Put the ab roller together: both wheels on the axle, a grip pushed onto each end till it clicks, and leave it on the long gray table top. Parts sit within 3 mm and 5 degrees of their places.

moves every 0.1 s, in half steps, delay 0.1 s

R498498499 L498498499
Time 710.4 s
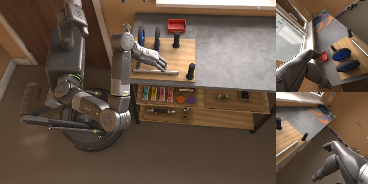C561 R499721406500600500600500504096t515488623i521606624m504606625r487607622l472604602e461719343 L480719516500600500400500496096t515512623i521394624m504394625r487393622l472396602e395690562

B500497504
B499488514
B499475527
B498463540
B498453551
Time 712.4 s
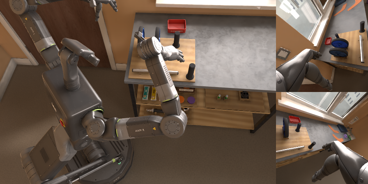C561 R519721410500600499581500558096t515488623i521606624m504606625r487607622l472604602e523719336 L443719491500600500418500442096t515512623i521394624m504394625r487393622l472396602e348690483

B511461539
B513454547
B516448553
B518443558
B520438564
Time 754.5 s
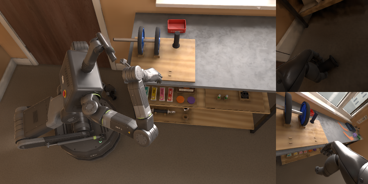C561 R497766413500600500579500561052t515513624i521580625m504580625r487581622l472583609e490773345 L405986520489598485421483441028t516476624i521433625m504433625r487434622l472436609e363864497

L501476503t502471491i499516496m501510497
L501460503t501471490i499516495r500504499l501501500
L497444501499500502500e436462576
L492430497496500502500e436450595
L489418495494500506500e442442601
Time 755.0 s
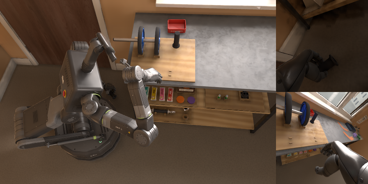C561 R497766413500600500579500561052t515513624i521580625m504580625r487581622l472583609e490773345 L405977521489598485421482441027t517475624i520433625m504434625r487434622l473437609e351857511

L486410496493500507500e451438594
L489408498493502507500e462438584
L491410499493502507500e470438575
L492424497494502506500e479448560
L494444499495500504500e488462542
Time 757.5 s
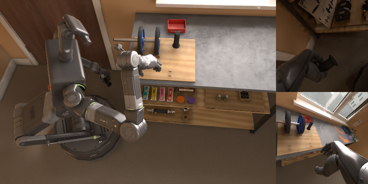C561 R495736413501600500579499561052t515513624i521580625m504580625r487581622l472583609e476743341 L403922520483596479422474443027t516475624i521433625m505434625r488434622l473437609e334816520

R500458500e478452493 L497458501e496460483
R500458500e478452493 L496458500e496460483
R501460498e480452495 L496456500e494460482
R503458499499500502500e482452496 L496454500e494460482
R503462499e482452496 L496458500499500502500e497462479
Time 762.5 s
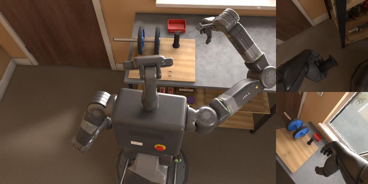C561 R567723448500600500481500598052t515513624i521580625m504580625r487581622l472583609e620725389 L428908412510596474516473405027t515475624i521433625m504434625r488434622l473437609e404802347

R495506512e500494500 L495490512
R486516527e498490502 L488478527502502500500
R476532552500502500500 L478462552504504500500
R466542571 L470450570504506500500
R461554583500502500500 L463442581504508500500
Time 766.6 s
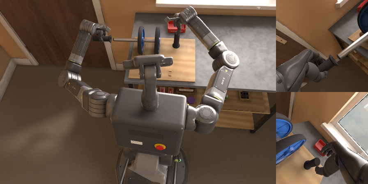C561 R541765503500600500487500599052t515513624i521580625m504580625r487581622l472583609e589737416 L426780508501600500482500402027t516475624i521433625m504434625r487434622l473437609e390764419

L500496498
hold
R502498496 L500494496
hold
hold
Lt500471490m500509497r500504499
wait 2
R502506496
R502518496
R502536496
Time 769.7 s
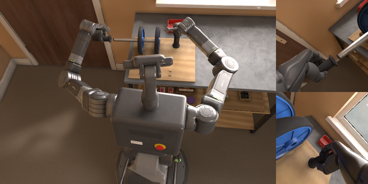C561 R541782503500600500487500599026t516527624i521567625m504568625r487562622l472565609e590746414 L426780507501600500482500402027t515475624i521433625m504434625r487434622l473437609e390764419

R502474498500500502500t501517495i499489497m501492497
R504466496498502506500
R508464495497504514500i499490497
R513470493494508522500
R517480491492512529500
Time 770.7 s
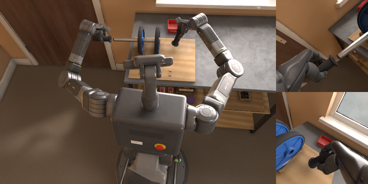C561 R545774500464593493500507600026t515526624i521567625m504568625r487562622l472565609e597749410 L426780507501600500482500402027t515475624i521433625m504434625r487434622l473437609e390764419

R519494488489514537500
R521494488489516537500
R519496488491514537500
R517498487491514537500
R511502487491514537500
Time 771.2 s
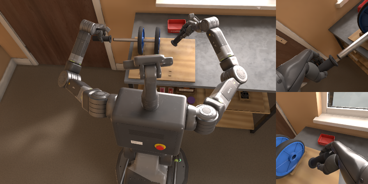C561 R549772497436576492508517598026t515526624i521567625m504568625r487562622l472565609e602755404 L426780507501600500482500402027t515475624i521433625m504434625r487434622l473437609e390764419

R505506488489516537500
R499510490489516537500
R495512490491514537500
R495514490491514537500
R493516489491514537500
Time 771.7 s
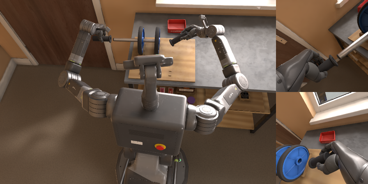C561 R548774495415552496513529595026t515526624i521567625m504567625r487562622l472565609e603764398 L426780507501600500482500402027t515475624i521433625m504434625r487434622l473437609e390764419

R493516489489516537500
R493516489489516537500
R493516489491514537500
R491516489491514537500
R487516489491514537500
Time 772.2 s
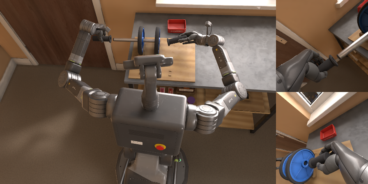C561 R546777494403522504514542590026t515526624i521567625m504567625r487562622l472565609e603774392 L426780507501600500482500402027t515475624i521433625m504434625r487434622l473437609e390764419

R485514491491514533500
R479512492494510526500
R472508498497506518500
R470506499
R474502500
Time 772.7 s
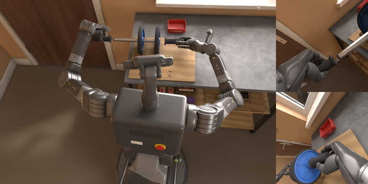C561 R540780493401501513511550586026t515526624i521567625m504567625r487562622l472565609e599781389 L426780507501600500482500402027t515475624i521433625m504434625r487434622l473437609e390764419

R484500499
hold
hold
hold
R502496498500502500500 L502498498
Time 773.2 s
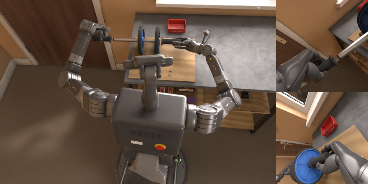C561 R537780493401500512511550586026t515527624i521567625m504567625r487562622l472565609e599781389 L426780507501600500482500402027t515475624i521433625m504434625r487434622l473437609e390764419

L504498498
R500498498 L508498497
R498498496500502500500 L512498495
L516498495
R498496496500502500500t502518495 L521498494e504498504
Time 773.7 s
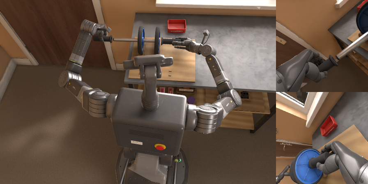C561 R537780493401501514513550586026t515527624i521567625m504567625r487562622l472565609e599781389 L428780507501600500482500402027t515475624i521433625m504434625r487434622l473437609e391764420

R498496496500502500500 L529498494
L535496493502502502500
R500498496500502500500 L547496492
L557494491
L569494490
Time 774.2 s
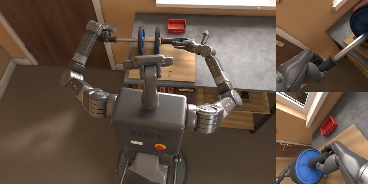C561 R536780493401501516514550585026t516526624i521567625m504567625r487562622l472565609e600781388 L437780506500600500481500402027t515475624i521433625m504434625r487434622l473437609e394765422

L571494490
L573494490
L569494490500500502500
L563494489
L555496491
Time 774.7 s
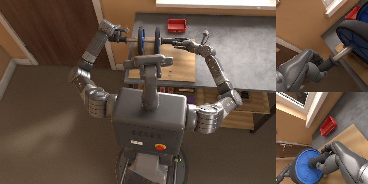C561 R537780493401501516514550585026t516526624i521567625m504567625r487562622l472565609e600781388 L454780504499600500481500402027t515475624i521433625m504434625r487434622l473437609e403767428

L549496492
L545496492
L545496492
L541496493
L531496495
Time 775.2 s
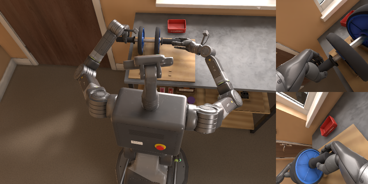C561 R537780493401501516514550585026t516526624i521567625m504567625r487562622l472565609e600781388 L466779502499600500481500402027t515475624i521433625m504434625r487434622l473437609e410768431

L520496496
L510498497t501472490r500505498
hold
hold
hold
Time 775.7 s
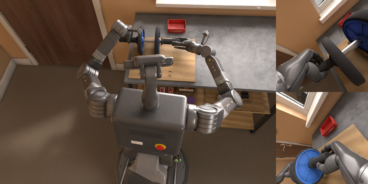C561 R537780493401501516514550585026t516526624i521567625m504567625r487562622l472565609e600781388 L468780502499600500481500402027t515475624i521433625m504434625r486434622l473437609e412768432

hold
hold
R498496498
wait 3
R500492498 L500490498
R500484498 L500484498
R498472498 L502472498
R496464498t503519495i499489497m500491497 L502462496
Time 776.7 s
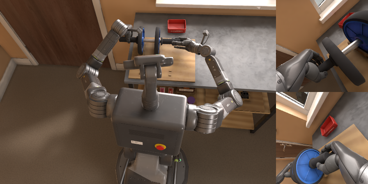C561 R536779493401501516514550585026t515527624i521567625m504568625r487562622l472565609e600780388 L468778502499600500481500402027t515475624i521433625m504434625r486434622l473437609e412767433

R492460499t504522493i499487496 L506458495
R488466499t504525492i499486496m500490497 L514464495
R478474500t504526491i500485495m500489496 L522472496
R468480499 L533480495
R460484501 L539486491
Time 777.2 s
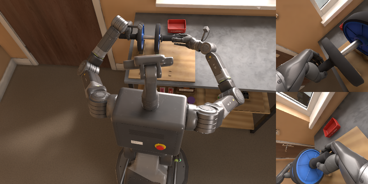C561 R535772493401501516514550585024t516528624i521567625m503567625r487562622l472565609e601777391 L470771502499600500482500402027t514475624i520433625m503434625r486434622l473437609e416764435

R466488501 L533486493r501504499
R472490502 L529488492
R476492500 L523492494
R480494500 L518494496
R484496499 L514494495
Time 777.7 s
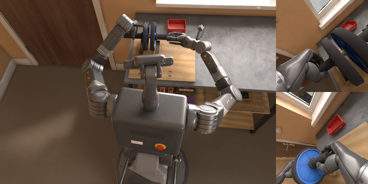C561 R527770494401501516514550585024t516527624i521567625m503567625r487562622l472565609e598777393 L477770501499600500481500402027t515475624i520433625m504434625r487434622l473437609e420764437

R488496499 L512494495
R490496499t502525492 L510494495
hold
R492496497 L506494497
R496496496 L502494498
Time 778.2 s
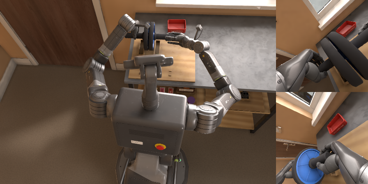C561 R526770495401501516514550585024t516528624i521566625m503567625r487562622l472565609e598777394 L479770501498600500482500402027t514475624i520433625m503434625r487434622l473437609e421763438

R502496496 L496494498
R504496496 L494496498
R506496497 L494496498
hold
hold
R517496491500502500500 L508494495
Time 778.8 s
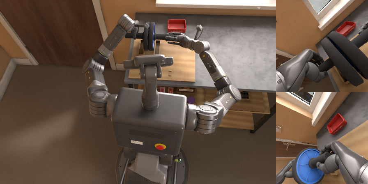C561 R526770494401501515514550585024t516527624i521567625m503567625r487562622l472565609e598777393 L478770500499600500481500402027t515475624i521433625m504434625r487434622l473437609e420764437

R531496485 L527494488500502500500
R556496473500506500500e527506464 L554494480498504502500e533492511
R575498462498506502500 L574494474498506502500e547490514
R588498455498508502500 L589494469498508502500
R592496454498508502500 L593496468498508500500
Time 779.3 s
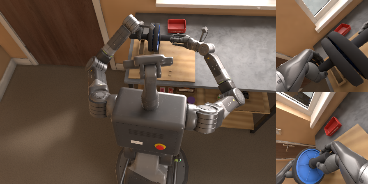C561 R538770489402500519516551584024t516528624i521567625m503567625r487562622l472565609e606778384 L490770497499600499478499403027t515475624i521433625m504434625r487434622l473437609e429763440

R592496452498508500500 L593494468498508500500
R590496451498508500500t501525491m502489496 L593494468498508500500
R592496452498508500500 L595496468498508502500e565478511
R590496453498508502500 L593494468498508502500e549456516
R590496453498508502500 L593494468498508500500e543440518
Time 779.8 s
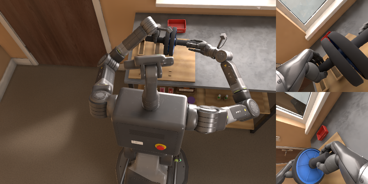C561 R561770478404500526522553582024t516528624i521567625m504568625r487562622l472565609e617775367 L514770489497600497471496404027t515475624i521433625m504434625r487434622l473437609e445758443

R590496453498506500500 L591494467496508500500e549444512
R588498453498506500500 L591498467496508500500e564462503
R588500455498508500500 L591500469498508500500e573478494
R586506455498508502500 L589506469498508500500e575488488
R582510457498508502500 L585510469498506500500e569480488
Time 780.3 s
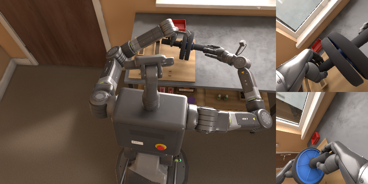C561 R584771467406500533528555579024t516528624i521567625m504568625r487562622l472565609e624769351 L538770482497600495464494407027t515475624i521433625m504434625r487434622l473437609e460749443

R578518456498506500500 L581516471496506500500e561468489
R578518458498506500500 L581516473498508500500e559458489
R573520462498506500500 L576520474498508500500e557456487
R565520465498506500500 L566520477498506500500e553460484
R546520474500504500500 L548520484e539468487
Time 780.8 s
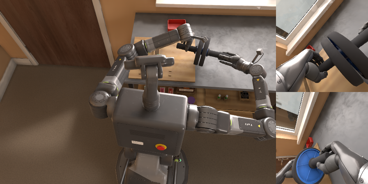C561 R603776457408501538532557576024t516528624i521567625m504568625r487562622l472565609e626767341 L558776475495600493458492410027t515475624i521433625m504434625r487434622l473437609e475741440

R530522482 L529520488e527478490
R515522491500502500500 L512520495e515490493
R504518494 L502518498e506494497
R500514496 L498514498e502496498
R498510496 L496510498e502494500
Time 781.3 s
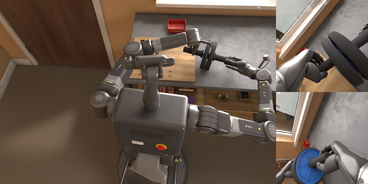C561 R609782454408501540533558575024t516528624i521567625m504568625r487562622l472565609e625769340 L565782472495600493457491410027t515475624i521433625m504434625r487434622l473437609e478738439

R500502498
L496498500
hold
hold
hold
R498496498t501514496i499492498m500493498 Lt500484496i500509498m500506498r500502500
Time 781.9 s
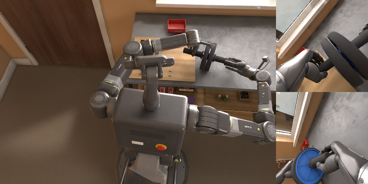C561 R609784454408500540533558575024t516528624i521566625m505568625r487562622l472565609e624769340 L565782472496600493457491410027t515475624i521433625m504434625r487434622l473437609e478737439

R498494498t500501500i500499500m500499500 L496496500t500498500i500501500m500501500r500501500e502490498
Rt500499500i500501500m500501500r500501500l500501500 Lt500501500i500499500m500499500r500499500l500499500e502488498
Rt500499500i500502500m500502500r500502500l500502500 Lt500501500i500498500m500498500r500498500l500498500
Rt500499500i500502500m500502500r500503500l500503500 Lt500501500i500498500m500497500r500497500l500497500
R500498498t500498500i500502500m500502500r500504500l500504500 L496496498500502500500t500502500i500497500m500497500r500497500l500497500
R506496495t500491499i500508500m500507499r500510500l500511500 L490496501t500507499i500492500m500492500r500491500l500489500
